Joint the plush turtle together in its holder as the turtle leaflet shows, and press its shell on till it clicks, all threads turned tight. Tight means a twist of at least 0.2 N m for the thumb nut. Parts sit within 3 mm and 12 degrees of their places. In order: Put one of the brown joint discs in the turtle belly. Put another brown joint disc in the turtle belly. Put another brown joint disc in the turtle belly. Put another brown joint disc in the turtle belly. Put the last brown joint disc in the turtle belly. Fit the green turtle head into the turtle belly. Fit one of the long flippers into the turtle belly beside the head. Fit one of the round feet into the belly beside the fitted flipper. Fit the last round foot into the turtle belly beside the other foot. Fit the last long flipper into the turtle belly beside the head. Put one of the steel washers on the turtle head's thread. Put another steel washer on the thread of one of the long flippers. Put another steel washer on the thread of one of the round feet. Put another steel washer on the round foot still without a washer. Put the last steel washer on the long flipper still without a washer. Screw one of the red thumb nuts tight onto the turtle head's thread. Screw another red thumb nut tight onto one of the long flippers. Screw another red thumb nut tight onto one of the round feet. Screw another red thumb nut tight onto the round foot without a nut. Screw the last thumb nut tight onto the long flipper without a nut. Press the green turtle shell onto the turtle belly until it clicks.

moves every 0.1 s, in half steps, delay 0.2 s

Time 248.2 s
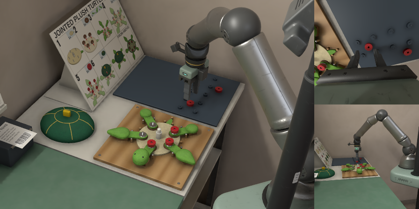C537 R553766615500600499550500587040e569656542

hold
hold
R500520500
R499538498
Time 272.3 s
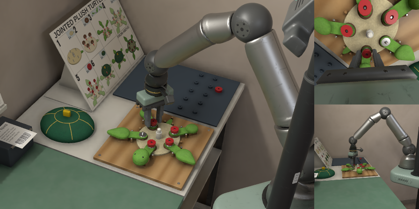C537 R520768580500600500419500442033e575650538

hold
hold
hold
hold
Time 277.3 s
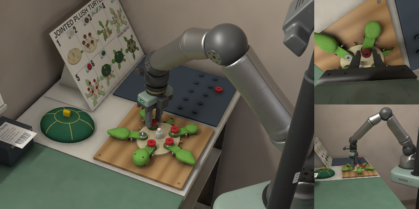C537 R520768580500600500556500583033e558654519

R500500500500390500500
R500500500500392500500
R500500500499392498500
R500500500499392498500e519496523
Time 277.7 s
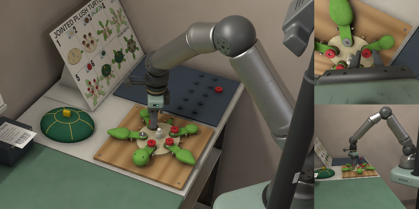C537 R520768580500600500476500597033e564652525

R500500500500392500500
R499500498498390501500
R500500500498390501500e521496524
R501500502500392500500
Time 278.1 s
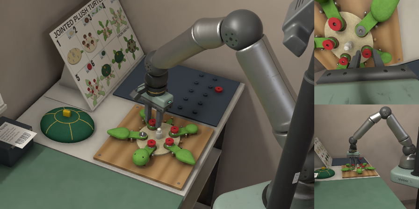C537 R520768579500600500407501538033e569651531

R500500500500392500500
R500500500500392500500
R500500500499400503500e518500521
R500500500498438501500
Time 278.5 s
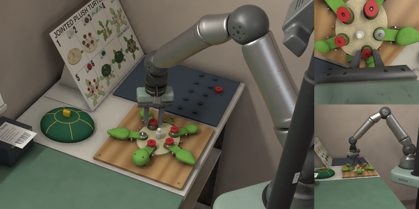C537 R520768580501600500406501467033e573650537

R500500500500478500500
hold
R500500500500500500467
hold
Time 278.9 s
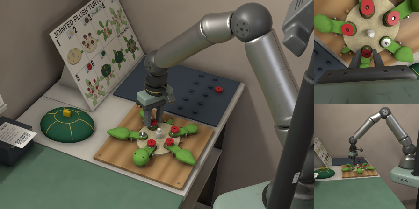C537 R520768580500600500419500441033e574650538

hold
hold
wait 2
R502500499500546500500
R502500499500590500500
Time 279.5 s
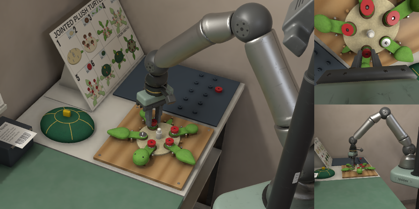C537 R520768580500600500419500441025e574650538

R500500500500604500500
R500500500500606500500
R500500500500604500500e477502472
R500500500500604500500
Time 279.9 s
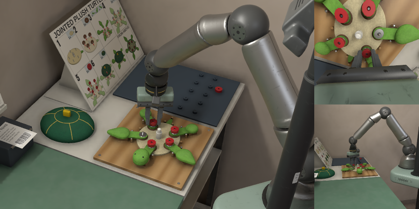C537 R520768580500600500401500512025e571650534

R500500500500604500500
R500500500500604500500
R500500500500606500500
R500500500500606500500e472508469
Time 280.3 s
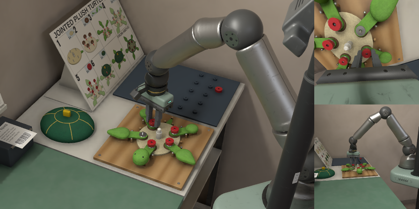C537 R520768580500600500439500579025e566651528

R500500500499604498500
R500500500499604498500
R500500500500604500500
R500500500500604500500
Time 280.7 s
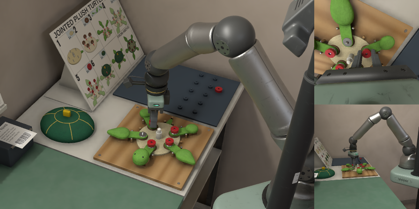C537 R520768580500600500515500599025e561653522

R500500500500604500500e472514469
R500500500500604500500
R500500500500604500500
R500500500500604500500
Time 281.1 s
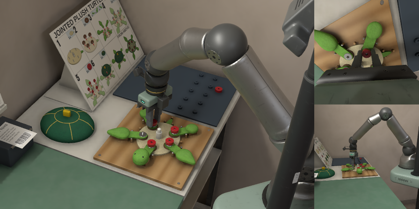C537 R520768579500600500587500550025e555656516

R500500500500604500500e472520469
R502500499500606500500
R502500499500606500500
R502500499500598500500
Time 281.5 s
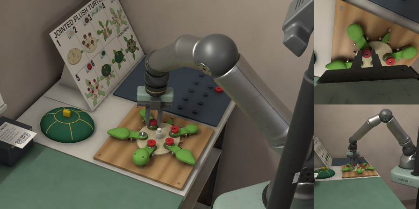C537 R520768579499600500596500472025e550660510

R500500500499560498500
R502500499499522498500
hold
hold
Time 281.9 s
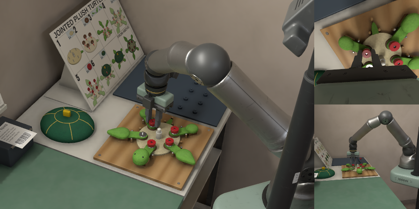C537 R520768579500600500580500440025e547662507

R502500499500542500500e484516484
R502500499500582500500
R502500499499598498500
R502500499499592498500
